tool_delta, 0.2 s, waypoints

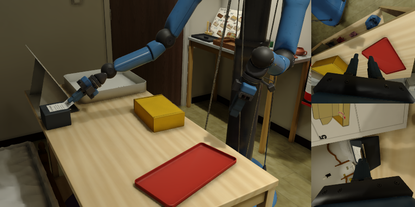R -386 570 1334, -75 52 -42, 45 86 25, 0. L 295 501 1077, -34 94 4, -12 0 -99, 30. Base. Camera 663, 0 40 92, 100 0 0

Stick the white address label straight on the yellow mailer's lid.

R500505500499500500501 L500500500 B500500500
